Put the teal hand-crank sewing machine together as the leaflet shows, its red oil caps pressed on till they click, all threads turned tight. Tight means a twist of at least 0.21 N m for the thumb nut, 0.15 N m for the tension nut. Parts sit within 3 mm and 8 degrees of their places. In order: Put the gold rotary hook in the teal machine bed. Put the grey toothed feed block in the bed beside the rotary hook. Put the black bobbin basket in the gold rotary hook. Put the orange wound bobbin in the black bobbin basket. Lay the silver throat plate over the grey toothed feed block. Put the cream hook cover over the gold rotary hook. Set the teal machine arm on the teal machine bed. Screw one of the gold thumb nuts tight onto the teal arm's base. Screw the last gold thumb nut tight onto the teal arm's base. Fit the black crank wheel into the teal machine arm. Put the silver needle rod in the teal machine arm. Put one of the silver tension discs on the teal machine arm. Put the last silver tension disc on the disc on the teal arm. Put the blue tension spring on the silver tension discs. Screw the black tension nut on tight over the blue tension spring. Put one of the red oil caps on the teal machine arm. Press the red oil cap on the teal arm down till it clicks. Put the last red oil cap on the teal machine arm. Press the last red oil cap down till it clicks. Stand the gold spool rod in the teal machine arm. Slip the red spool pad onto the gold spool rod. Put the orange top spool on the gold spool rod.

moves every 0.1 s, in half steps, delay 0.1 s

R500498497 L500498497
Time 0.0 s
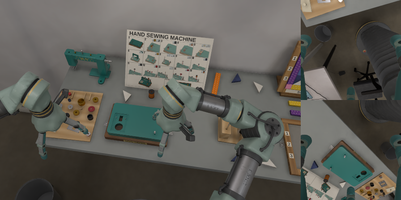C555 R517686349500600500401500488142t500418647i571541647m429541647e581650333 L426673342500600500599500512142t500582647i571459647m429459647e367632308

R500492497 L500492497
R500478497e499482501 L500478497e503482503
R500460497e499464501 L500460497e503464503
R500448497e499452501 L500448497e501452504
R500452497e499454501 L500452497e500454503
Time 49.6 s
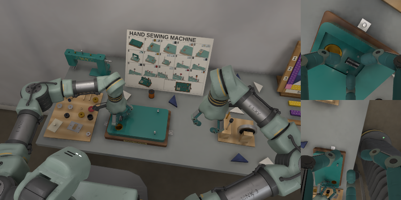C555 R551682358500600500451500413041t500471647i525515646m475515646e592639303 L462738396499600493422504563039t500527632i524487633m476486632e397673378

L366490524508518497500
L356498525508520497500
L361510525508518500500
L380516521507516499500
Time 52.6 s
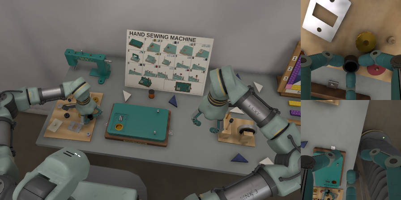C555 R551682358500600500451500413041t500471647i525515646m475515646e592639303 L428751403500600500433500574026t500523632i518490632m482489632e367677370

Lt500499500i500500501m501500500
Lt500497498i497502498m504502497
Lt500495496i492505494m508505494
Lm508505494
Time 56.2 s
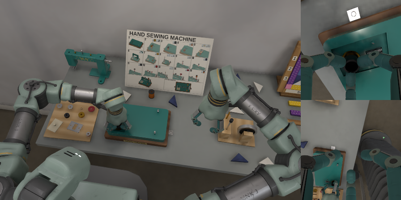C555 R551682358500600500451500413041t500471647i525515646m475515646e592639303 L465741385498600504494496600022t500520632i516491631m484491631e396669378

hold
hold
L499500499
hold
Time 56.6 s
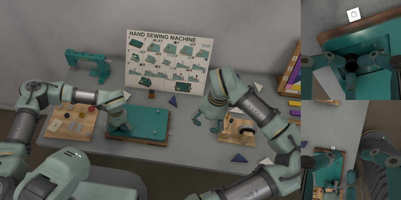C555 R551682358500600500451500413041t500471647i525515646m475515646e592639303 L465743385498600504494495600022t500520632i516491631m484491631e397670378

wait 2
L497498497
L497500497t500496498i494503497m505503498
Lt500499499i498501499m502501499
Lt500501500i501500500m499500500
Lt500502500i502499500m498499500
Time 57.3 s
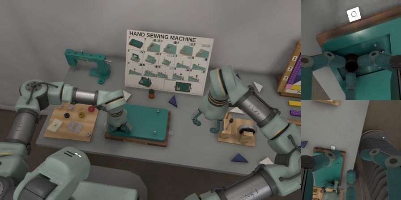C555 R551682358500600500451500413041t500471647i525515646m475515646e592639303 L465743385498600504494495600023t500521632i516490632m484490632e397671378

Lt500503500i503498500m497498500
hold
Li502499500
hold
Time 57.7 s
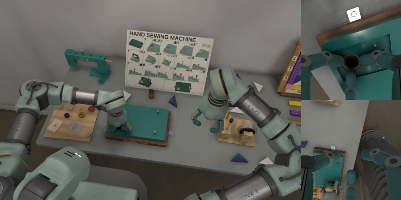C555 R551682358500600500451500413041t500471647i525515646m475515646e592639303 L465743385498600504494495600029t500524632i519489632m481489632e397671378

Lm499499500
hold
L499496499t500496501i498501501m501501501
L499488499t500497500i498501499m502502499
L496480499t500495498i495503497m505504497
L479472496500502500500t500494497i491505495m509505495
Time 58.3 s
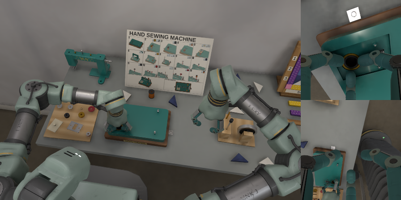C555 R551682358500600500451500413041t500471647i525515646m475515646e592639303 L465742385498600504494495600027t500522632i518489632m482489632e397670378

L459468493500506500500t500494497
L425468487499510499500t500502501i502499502m498499502
L397474481496514499500t500504503i506497504m495497504
L371484478496516499500t500504503
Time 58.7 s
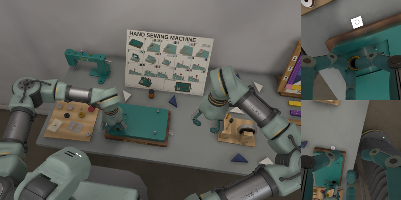C555 R551682358500600500451500413041t500471647i525515646m475515646e592639303 L458738385498600504497496600016t500518630i513493629m487492629e392667378

L361496477494518500500i503498502
L370506477496518499500
L388514478496516499500
L418516483496512499500
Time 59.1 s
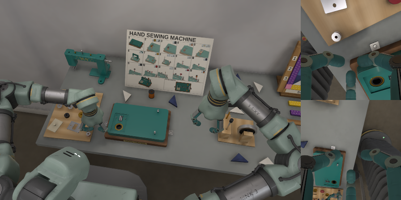C555 R551682358500600500451500413041t500471647i525515646m475515646e592639303 L438738382499600502507498600024t500521633i517490632m483490632e372665374

L445518490
L469512494
hold
hold
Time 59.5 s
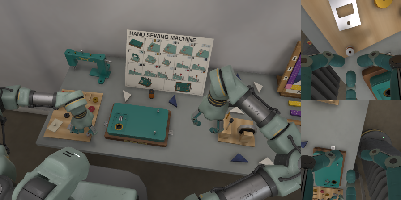C555 R551682358500600500451500413041t500471647i525515646m475515646e592640303 L429740380500600500511500599024t500521633i517490632m483490632e362666369

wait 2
L497508497
L497518497
L497534497500502500500
L497544497
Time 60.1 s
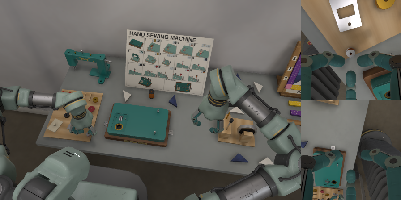C555 R551682358500600500451500413041t500471647i525515646m475515646e592639303 L429742380499600500511500599024t500521633i517490632m483490632e361667369

L497542497
L499534499
L499526499
L499520499
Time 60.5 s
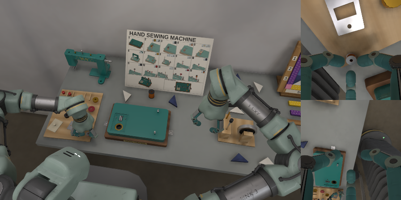C555 R551682358500600500451500413041t500471647i525515646m475515646e592639303 L429748380499600500512500599024t500521633i517490632m483490632e362671369

hold
hold
L499500499
Lt500495500i497502500m503502500
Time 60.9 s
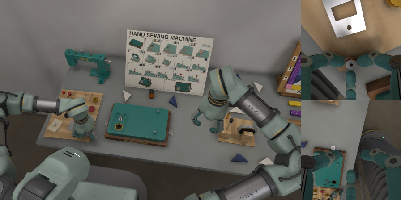C555 R551682358500600500451500413041t500471647i525515646m475515646e592639303 L429751380499600500512500599024t500521633i517490632m483490632e362673369

Lt500494500i496502500m504502500
Li496502500
Lt500496500i496502500m504502500
Lt500496500i496502500m504502500
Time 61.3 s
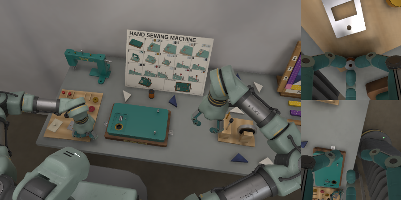C555 R551682358500600500451500413041t500471647i525515646m475515646e592639303 L429751380499600500511500599016t500516633i514491632m486492632e362673369

Lt500500499i498501499m502501499
Lt500498498i496503497m504502497
Li496503496
hold
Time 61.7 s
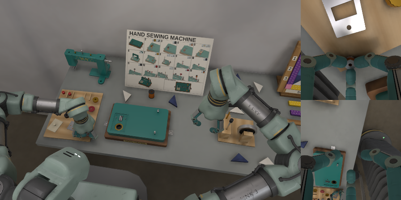C555 R551682357500600500451500413041t500471647i525515646m475515646e592639303 L429751380499600500512500599014t500515632i513492633m487492632e362673369

hold
L499494499i496502498m503502498
L500486497
L504476499
L514466500
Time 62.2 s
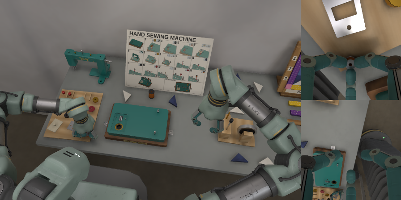C555 R551682358500600500451500413041t500471647i525515646m475515646e592640303 L429750380499600500511500599014t500515632i514492632m487493632e362672369

L534456503500498500500
L558446507500496500500
L583438513500494500500
L606436516500494500500
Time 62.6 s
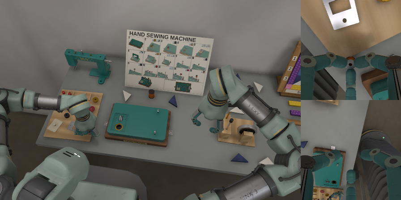C555 R551682358500600500451500413041t500471647i525515646m475515646e592639303 L434743381499600500510500599014t500515632i514492632m487493632e368668372

L620442519500492500500
L626452519
L616474517499492499500
L600494513
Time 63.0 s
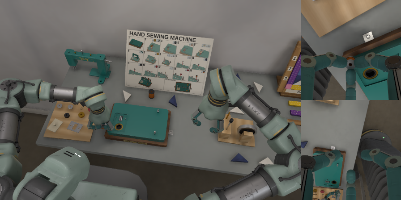C555 R551682358500600500451500413041t500471647i525515646m475515646e592639303 L450736383499600500507500600014t500515632i513492632m487493632e382665376

L569512507
L541520504501498499500
hold
hold
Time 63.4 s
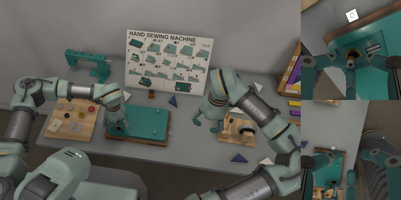C555 R551682358500600500451500413041t500471647i525515646m475515646e592639303 L464736385499600499505501600014t500515632i513492632m487493632e395666378

L500502497
hold
hold
hold
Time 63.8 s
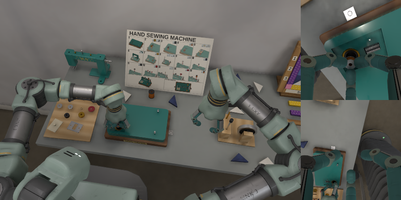C555 R551682358500600500451500413041t500471647i525515646m475515646e592639303 L465738386500600500504500600014t500515632i513492632m487493632e396667378

L497506500
L497514500
L496520501
L497522500
L497518500
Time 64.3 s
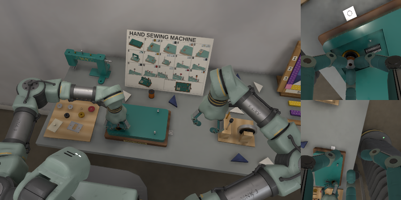C555 R551682358500600500451500413041t500471647i525515646m475515646e592639303 L465740386500600500504500600014t500515632i513492632m487493632e396669378

L499514499
L499508499
hold
hold
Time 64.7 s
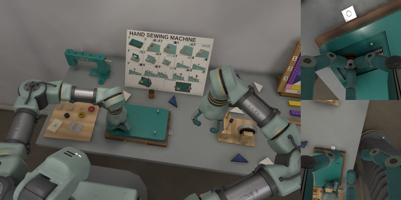C555 R551682358500600500451500413041t500471647i525515646m475515646e592639303 L465743386500600500504500600014t500515632i513492632m487493632e396671378

hold
hold
L497500497t500499499i497502498m502502499
Li499501499m501501499
Lt500501500i501500500m499500500
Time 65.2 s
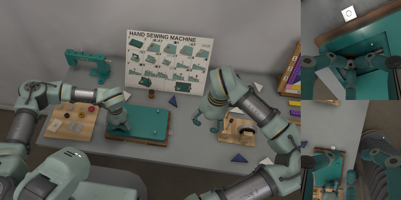C555 R551682358500600500451500413041t500471647i525515646m475515646e592639303 L465743386500600500504500600014t500515632i513492632m487493632e396671378

Lt500502500i502499500m498498500
Lt500504500i504498500m497498500
Lt500504500m497498500
L499496499t500503500i502498500m497498500
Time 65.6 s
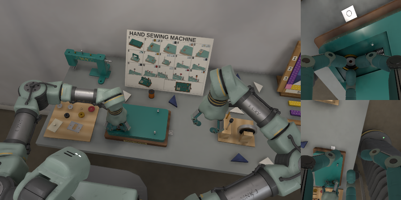C555 R551682358500600500451500413041t500471647i525515646m475515646e592639303 L465743386500600500504500600020t500518632i516491632m485491632e396671378

hold
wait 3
L497490497
L496484499t500504500i504498500m497498500
L484474499500498500500t500513501i511494501m489494501
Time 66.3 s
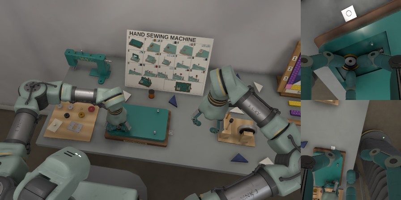C555 R551682358500600500451500413041t500471647i525515646m475515646e592639303 L465743386500600500504500600023t500520632i517490632m483490632e396671378

L469470500500496500500t500516505i515492506m486492506
L443468500500494500500t500513506i512493506
L418468503500490500500m493496505
L391472504500488500500
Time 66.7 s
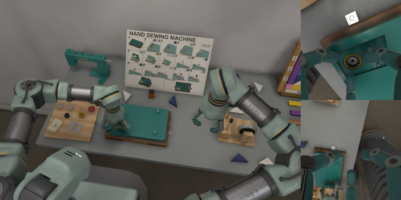C555 R551682358500600500451500413041t500471647i525515646m475515646e592639303 L461739386500600500503500600052t500534636i530483637m471483637e392668378

L374478504500484500500
L364486505500484500500
L361492505500482500500
L361502505500484500500
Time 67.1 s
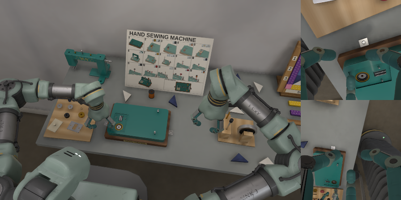C555 R551682358500600500451500413041t500471647i525515646m475515646e592639303 L444735387500600500495500600057t500536639i532482638m468482639e375665375

L367512505499484501500
L383524504499486501500
L402532504499488501500
L432532500500492500500
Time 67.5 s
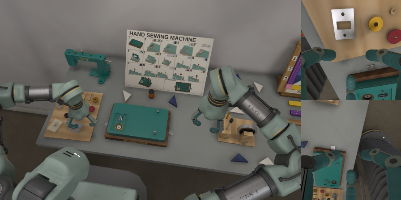C555 R551682357500600500451500413041t500471647i525515646m475515646e592640303 L423737389500600500487500599057t500537639i532482638m468482639e357665367

L458528500
L479518499
L493508499500498500500
hold
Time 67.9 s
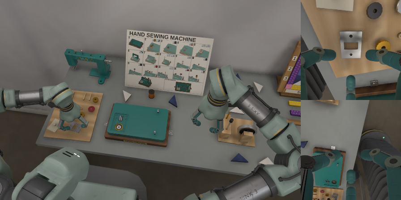C555 R551682358500600500451500413041t500471647i525515646m475515646e592639303 L414742389500600500483500599057t500537639i532482638m468482639e351668363

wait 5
L500498497
hold
hold
L500508497
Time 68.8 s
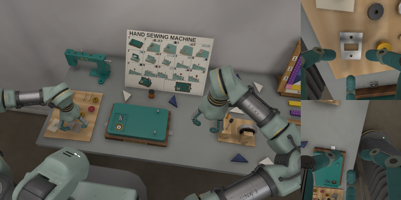C555 R551682358500600500451500413041t500471647i525515646m475515646e592639303 L414742389500600500482500598057t500537639i532482638m468482639e351668363

L501520499
L501536499
L501546499501500501500
L499544499
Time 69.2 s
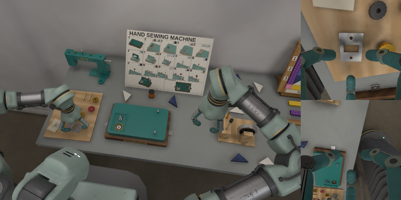C555 R551682358500600500451500413041t500471647i525515646m475515646e592639303 L415746389500600500482500598057t500537639i532482638m468482639e351669363

L500536497
L499526499
L499520499
L497514497
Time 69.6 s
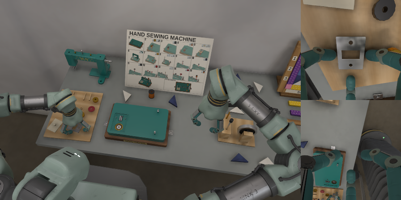C555 R551682358500600500451500413041t500471647i525515646m475515646e592639303 L415751389499600500482500598057t500536638i532482638m468481638e352673363

L497514497t500495496i493504494m507505494
Lt500488495i489506495m511507495
hold
Lt500492498i503499501m507504498
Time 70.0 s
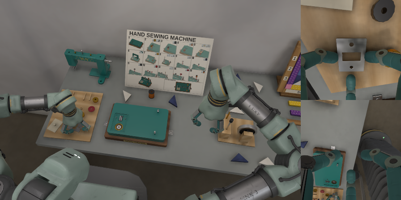C555 R551682358500600500451500413041t500471647i525515646m475515646e592640303 L415752390499600501482499598046t500533634i527483634m475486634e352674363

Lt500502503i500503499m497498500
Lt500500502i497504498m498499500
Li496505498
Lt500495497i494504496m503501497
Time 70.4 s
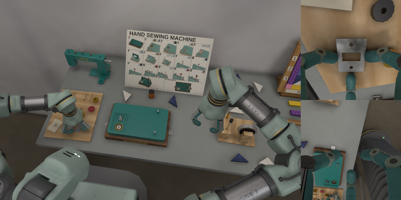C555 R551682357500600500451500413041t500471647i525515646m475515646e592639303 L415752390499600502482498598046t500534636i527484634m476486633e352674363

Lm503502497
hold
Li497505498
Li498506498
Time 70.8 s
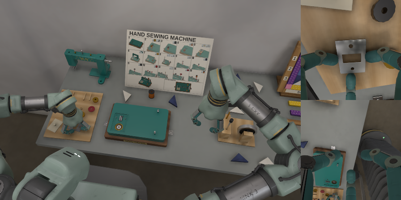C555 R551682358500600500451500413041t500471647i525515646m475515646e592639303 L415753390499600501482499598044t500535634i525483632m479488630e352674363

hold
L499500493
L499492493
L504484496
L514472497499498499500
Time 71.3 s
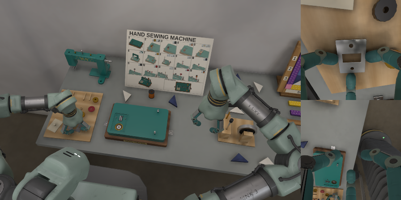C555 R551682358500600500451500413041t500471647i525515646m475515646e592639303 L415752389499600501482499598044t500535634i526483633m479488630e352674363

L537460503500496500500
L564450507500492500500
L593446512500490500500e579474548
L619442514500488500500i496507498e603476555
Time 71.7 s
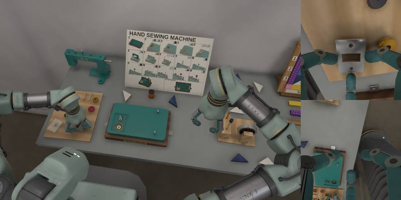C555 R551682357500600500451500413041t500471647i525515646m475515646e592639303 L421747390499600500480500598044t500534634i526483633m479488630e355672365

L636442517500486500500e621476557
L643446516500486500500
L647452517501484499500
L647462517501484499500
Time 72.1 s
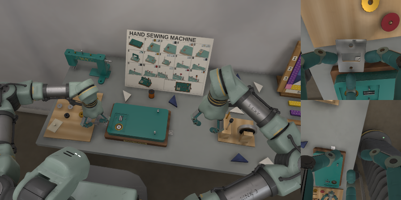C555 R551682358500600500451500413041t500471647i525515646m475515646e592639303 L441739393499600500473500596044t500534634i527483633m479488630e372668373

L640474516501486499500
L627490514501488499500
L600506510500490500500
L568516506
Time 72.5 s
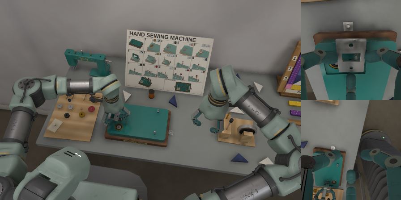C555 R551682358500600500451500413041t500471647i525515646m475515646e592639303 L465735396499600500465500594044t500534634i527483633m479488630e397667378

L537518503
L514512500501498499500
hold
hold
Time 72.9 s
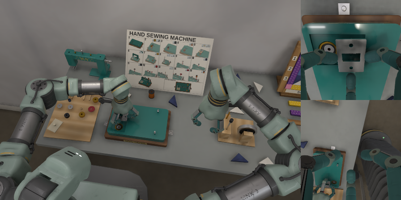C555 R551682358500600500451500413041t500471647i525515646m475515646e592639303 L470738396499600500463500593044t500534634i527483633m479488630e403669378

hold
hold
L496502499
L496506499500502500500
L494512500
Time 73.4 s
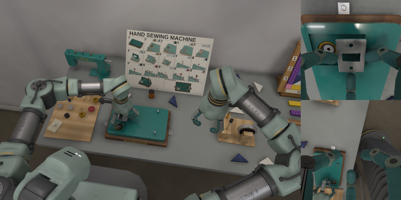C555 R551682358500600500451500413041t500471647i525515646m475515646e592639303 L470738396500600500463500593044t500534634i527483633m479488630e403669378

L496512499
L496512499
L497508497
L497504497
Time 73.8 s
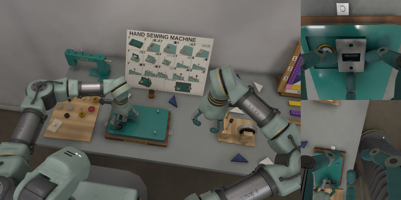C555 R551682358500600500451500413041t500471647i525515646m475515646e592639303 L470740396500600500464500593044t500534634i527483633m479488630e402671378

hold
hold
L497498497
hold
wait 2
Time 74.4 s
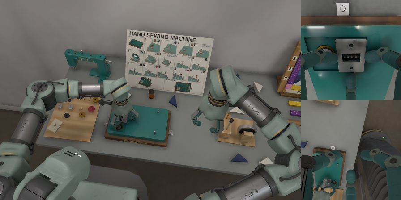C555 R551682358500600500451500413041t500471647i525515646m475515646e592639303 L470742396499600500464500593044t500534634i527483633m479488630e402671378

hold
hold
L496496499
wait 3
Lt500496498i497505498
Lt500499499i499502499
Lt500501501i501500501m499500500
Lt500502502i502499503m498499500
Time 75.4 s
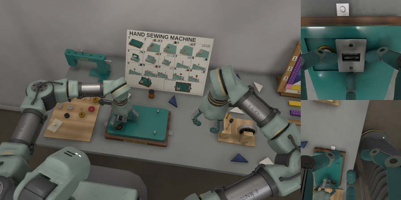C555 R551682358500600500451500413041t500471647i525515646m475515646e592639303 L470741396499600500464500593044t500534634i527483633m479488630e402671378

Lt500504505i503498505m497498500
Lt500501501i502499502m493495505
Lm493496506
Lt500499499
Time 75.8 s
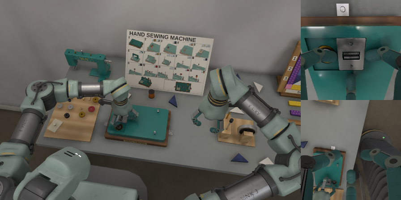C555 R551682357500600500451500413041t500471647i525515646m475515646e592639303 L470741396500600500464500593050t500536637i530481637m476486631e402671378

Lm497498502
Li501500500
hold
Lm498499501
Lt500501500m499500501
L497492497
L496484499t500498499i497503496m503502497
